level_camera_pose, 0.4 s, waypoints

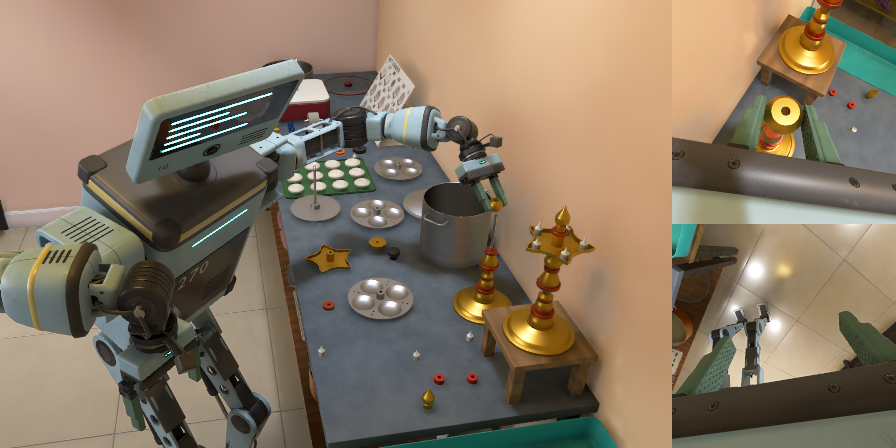R -266 787 727, 0 100 0, -55 0 -84, 110. L 399 845 1418, 36 65 -67, -89 2 -46, 37. Base. Camera 1169, 0 54 84, 100 0 0
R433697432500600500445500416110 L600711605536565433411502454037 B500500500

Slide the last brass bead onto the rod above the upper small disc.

L601713603536565433411502454028
